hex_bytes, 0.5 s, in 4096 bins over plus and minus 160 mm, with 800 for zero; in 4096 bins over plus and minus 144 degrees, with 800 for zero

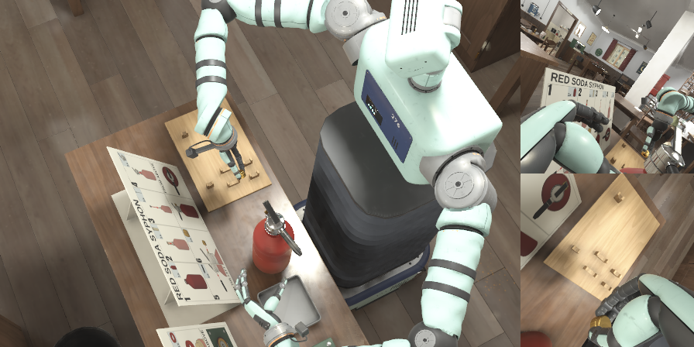R -26 1507 668, 38 69 -62, -1 67 74, 13, tips 13 25 104, 18 49 105, 3 52 105. L 34 1419 378, 18 17 97, 98 0 -19, 78, tips 12 6 104, 18 -85 105, 3 -84 106. Base. Camera 1677, 2 91 40, 100 -2 0

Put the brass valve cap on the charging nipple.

6A63279299997C269FFFF80080080080080080080080080080080080080080080007B800800800800800800800800800800800800
